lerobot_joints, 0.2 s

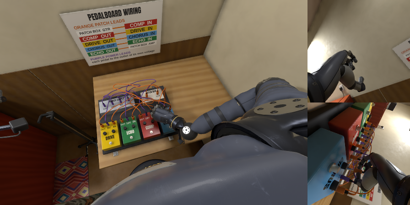R joints 31 55 -102 115 -63 -60 41, 403 -193 102, 87 -31 -39, 34 94 1, 2, tips 17 34 107, 20 57 108, 6 46 62, -10 43 55, -22 42 50. L joints -1 65 -13 139 153 49 -97, 520 286 439, 86 0 -50, -50 0 -86, 33, tips 15 -13 110, 15 -80 110, 7 -43 74, -10 -40 66, -21 -39 60. Torso joints 864. Base. Head -25 61. Camera 109 -28 738, 45 -21 -87, -42 -91 0
{"right_j1.pos": 30.8, "right_j2.pos": 55.5, "right_j3.pos": -102.4, "right_j4.pos": 114.9, "right_j5.pos": -62.9, "right_j6.pos": -59.7, "right_j7.pos": 41.4, "right_grip.pos": 2, "right_thumb_x.pos": 17.0, "right_thumb_y.pos": 34.0, "right_thumb_z.pos": 106.5, "right_index_x.pos": 20.3, "right_index_y.pos": 56.6, "right_index_z.pos": 108.3, "right_middle_x.pos": 6.5, "right_middle_y.pos": 45.6, "right_middle_z.pos": 61.9, "right_ring_x.pos": -10.0, "right_ring_y.pos": 43.3, "right_ring_z.pos": 55.2, "right_little_x.pos": -22.2, "right_little_y.pos": 42.1, "right_little_z.pos": 50.2, "left_j1.pos": -1.0, "left_j2.pos": 65.2, "left_j3.pos": -13.1, "left_j4.pos": 139.3, "left_j5.pos": 152.8, "left_j6.pos": 49.0, "left_j7.pos": -97.2, "left_grip.pos": 35, "left_thumb_x.pos": 14.9, "left_thumb_y.pos": -13.2, "left_thumb_z.pos": 109.7, "left_index_x.pos": 15.2, "left_index_y.pos": -80.1, "left_index_z.pos": 110.4, "left_middle_x.pos": 6.6, "left_middle_y.pos": -43.1, "left_middle_z.pos": 74.0, "left_ring_x.pos": -9.9, "left_ring_y.pos": -40.3, "left_ring_z.pos": 66.2, "left_little_x.pos": -21.5, "left_little_y.pos": -38.9, "left_little_z.pos": 59.7, "t1.pos": 864.2, "forward.pos": 0.0, "left.pos": 0.0, "turn_left.pos": 0.0, "pan.pos": -25.0, "tilt.pos": 60.6}

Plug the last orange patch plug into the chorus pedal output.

{"right_j1.pos": 30.7, "right_j2.pos": 55.1, "right_j3.pos": -102.3, "right_j4.pos": 114.1, "right_j5.pos": -62.8, "right_j6.pos": -59.6, "right_j7.pos": 41.5, "right_grip.pos": 0, "right_thumb_x.pos": 19.0, "right_thumb_y.pos": 50.0, "right_thumb_z.pos": 98.5, "right_index_x.pos": 21.3, "right_index_y.pos": 41.6, "right_index_z.pos": 99.3, "right_middle_x.pos": 6.5, "right_middle_y.pos": 45.7, "right_middle_z.pos": 61.8, "right_ring_x.pos": -10.8, "right_ring_y.pos": 43.1, "right_ring_z.pos": 55.2, "right_little_x.pos": -21.9, "right_little_y.pos": 42.2, "right_little_z.pos": 50.1, "left_j1.pos": -0.6, "left_j2.pos": 65.1, "left_j3.pos": -13.3, "left_j4.pos": 139.1, "left_j5.pos": 153.0, "left_j6.pos": 49.0, "left_j7.pos": -97.4, "left_grip.pos": 35, "left_thumb_x.pos": 15.0, "left_thumb_y.pos": -13.3, "left_thumb_z.pos": 109.8, "left_index_x.pos": 14.7, "left_index_y.pos": -80.7, "left_index_z.pos": 110.2, "left_middle_x.pos": 6.6, "left_middle_y.pos": -43.1, "left_middle_z.pos": 74.1, "left_ring_x.pos": -10.0, "left_ring_y.pos": -40.2, "left_ring_z.pos": 65.7, "left_little_x.pos": -21.4, "left_little_y.pos": -39.1, "left_little_z.pos": 59.8, "t1.pos": 864.0, "forward.pos": 0.0, "left.pos": 0.0, "turn_left.pos": 0.0, "pan.pos": -25.1, "tilt.pos": 60.6}
